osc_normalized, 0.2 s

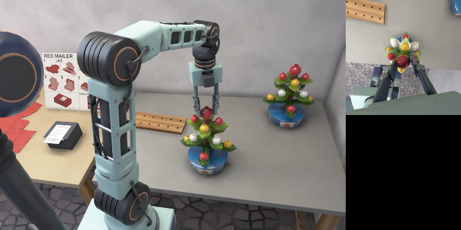R 416 -169 286, 0 0 -100, 34 -94 0, 44. Base. Camera -312 -261 890, 73 22 -64, 20 -97 -10

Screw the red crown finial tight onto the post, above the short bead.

[0.000, 0.000, 0.000, 0.004, -0.008, -0.656, 0.51, 0.000, 0.000, 0.000]
